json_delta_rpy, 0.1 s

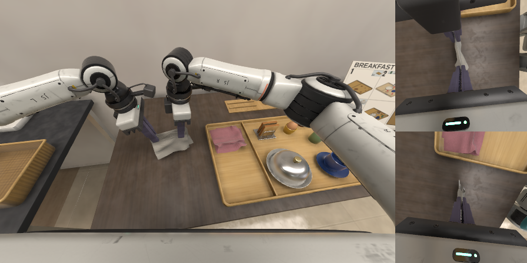R 455 65 957, -2 8 -100, -98 -20 0, 4. L 433 160 958, 4 -21 -98, -98 -20 0, 3. Base. Head 0 52. Camera 145 0 1360, 62 0 -78, 0 -100 0

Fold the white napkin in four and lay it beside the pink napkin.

{"right": {"position": {"x": 0.5, "y": 0.1, "z": 5.1}, "grip": 0.04}, "left": {"position": {"x": 0.4, "y": -0.6, "z": 4.3}, "grip": 0.00}}
